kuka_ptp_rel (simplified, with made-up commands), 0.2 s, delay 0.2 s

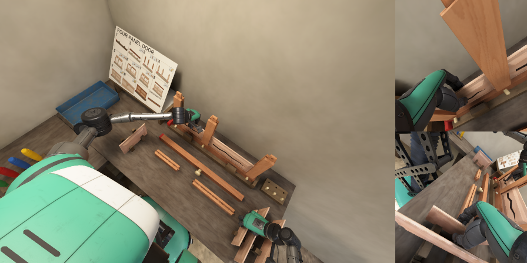R joints 59 90 -78 105 121 -63 -89, 338 -366 90, -1 -6 -100, 1 100 -6, 22, tips 15 21 125, 21 58 125, 4 58 125, -10 40 66, -22 39 60. L joints 65 38 -67 96 38 -73 55, 581 119 151, 1 -1 -100, -100 1 -1, 9, tips 15 -34 125, 22 -58 125, 4 -58 124, -10 -40 60, -21 -40 54. Torso joints 307. Base. Camera 139 -117 964, 45 21 -87, 59 -80 12

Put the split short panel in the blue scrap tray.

R: GRIP(0.0)
R: SET_thumb({thumb_x 1.6, thumb_y 17.1, thumb_z -1.5})
R: SET_index({index_x -1.2, index_y -11.5, index_z -5.5})
R: SET_middle({middle_x 1.0, middle_y -12.1, middle_z -6.0})
L: GRIP(0.0)
